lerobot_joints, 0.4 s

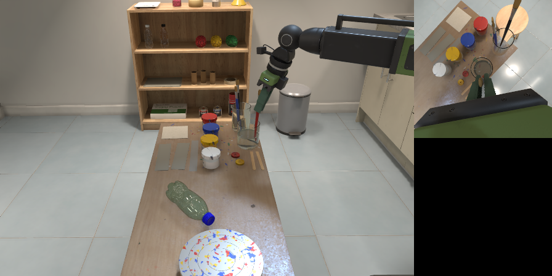R joints 32 159 0 -71 2, 694 -408 158, 28 -17 -95, -56 -83 -2, 9. Torso joints 641. Camera 860 658 644, 1 -87 -49, -100 0 -1
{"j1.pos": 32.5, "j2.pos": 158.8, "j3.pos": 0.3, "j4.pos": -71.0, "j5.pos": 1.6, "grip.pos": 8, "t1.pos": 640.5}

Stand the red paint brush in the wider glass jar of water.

{"j1.pos": 32.4, "j2.pos": 153.9, "j3.pos": 0.0, "j4.pos": -69.9, "j5.pos": 1.7, "grip.pos": 6, "t1.pos": 611.5}
